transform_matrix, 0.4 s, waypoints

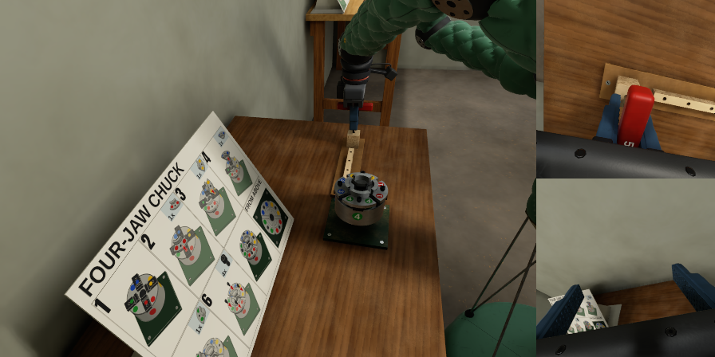R 551 -457 1307, 94 16 -29, 4 -93 -37, 110. L 534 -346 898, -3 2 -100, 25 97 1, 15. Camera 711 543 1416, 6 -79 -61, -100 -2 -8
right matrix: 0.333 0.043 0.942 0.551 -0.334 -0.929 0.161 -0.457 0.882 -0.368 -0.295 1.307; gripper: 0.110
left matrix: -0.967 0.254 -0.027 0.534 0.254 0.967 0.021 -0.346 0.032 0.013 -0.999 0.898; gripper: 0.015

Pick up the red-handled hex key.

right matrix: 0.332 0.044 0.942 0.551 -0.333 -0.929 0.161 -0.457 0.882 -0.367 -0.294 1.307
left matrix: -0.971 0.237 -0.023 0.534 0.237 0.971 0.019 -0.343 0.027 0.013 -1.000 0.929; gripper: 0.000
